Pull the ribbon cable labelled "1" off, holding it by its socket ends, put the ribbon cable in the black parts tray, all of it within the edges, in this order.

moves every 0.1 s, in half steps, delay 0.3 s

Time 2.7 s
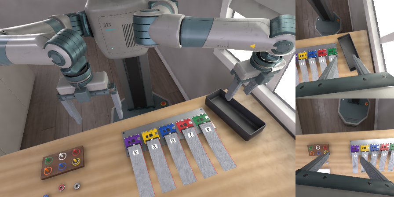C547 R447620343500600500600500508128e370564378 L565626365493597524596500528062e494566386

R501496502
R501492502e504492498 Le501502497
R501488502e504490498 L499500503
R499484503e504484498
R499482503e504484498 Le500496496
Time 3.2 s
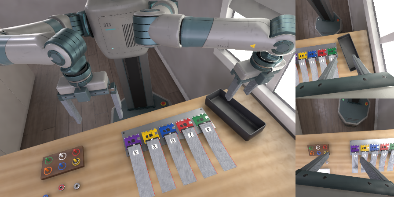C547 R447620343500600500600500508128e370564378 L565626365493597524596500528062e494566386

R499476503e504480498 Le500492496
R501472502e504478498 Le500490496
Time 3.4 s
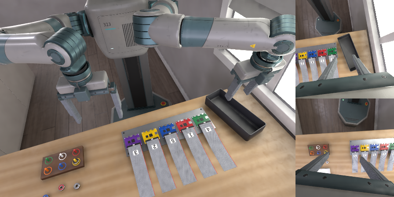C547 R447619343500600500600500508128e370563378 L565626365493597524596500528062e494565386

R502468504e504474498 Le500490496
R502466504e504472498 Le499490494
